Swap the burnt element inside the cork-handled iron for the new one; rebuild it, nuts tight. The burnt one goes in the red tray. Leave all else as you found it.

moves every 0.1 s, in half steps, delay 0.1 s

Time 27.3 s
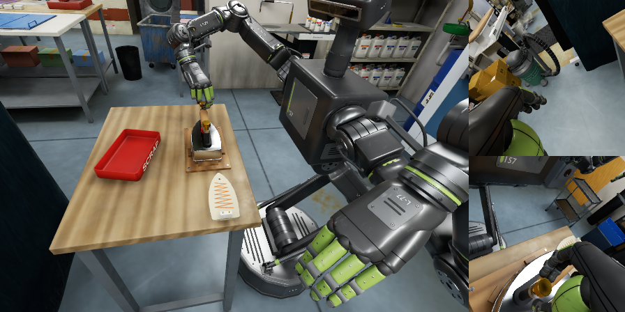C540 R475598436500600501550501413031t515524624i524570625m507570625r490540566l479539559e503543518 L539576289500600500589500546096t515512623i521394624m504394625r487393622l472396602e603589289

R501498501499560499500e530512541
R500498500499532501500
hold
hold
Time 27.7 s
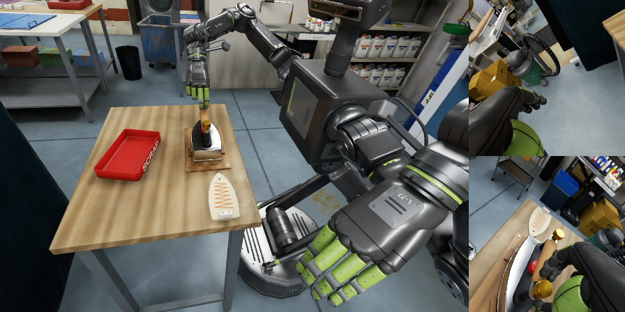C540 R475598436500600500514500401032t515524624i524570625m507571626r490540566l479539559e508544523 L539576289500600500589500546096t515512623i521394624m504394625r487393622l472396602e603589289

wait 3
R501500504
hold
hold
Rt500501500m500498500
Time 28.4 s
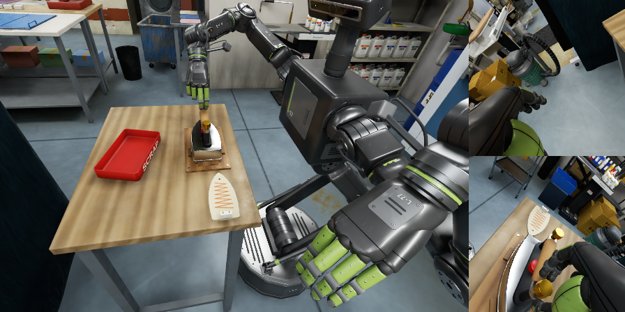C540 R475598436500600500514500401032t515524624i524570625m507571626r490540566l479539559e508544524 L539576289500600500589500546096t515512623i521394624m504394625r487393622l472396602e603589289

R499498501t500505500i500496500m500494500
hold
Rt500505500i500496500m500494500
Rt500504500i500496500
Rt500499500i500496500m500499499
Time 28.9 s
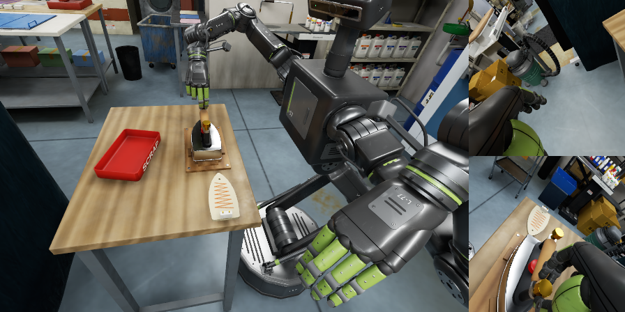C540 R475598436500600500514500401022t515528625i524566625m507565626r490540566l479539559e508544524 L539577289500600500589500546096t515512623i521394624m504394625r487393622l472396602e603589289

Rt500504499i500499500m499497499
Rt501511497i499498499m499494498r500500498l500500498
Rt501513497i499497499m500493498r500500497l501500497
R500500503500498500500t501512497r500500497
Rt501512497i500495499m500493498r500500497l501501497
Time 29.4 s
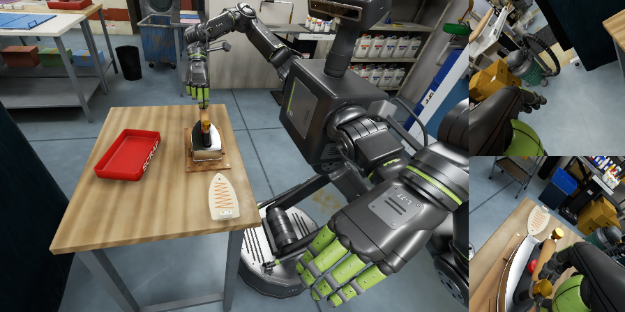C540 R475598436500600500514500401019t515530624i523564625m506564626r490540563l479539557e508544524 L539576289500600500589500546096t515512623i521394624m504394625r487393622l472396602e603589289

R500500500500482500500r500500497
R500500503500460500500m499493497r500500497l500500498
R500500503501432499500i499496499r500500497l500500498
R499500501501406499500t500512497l500501498
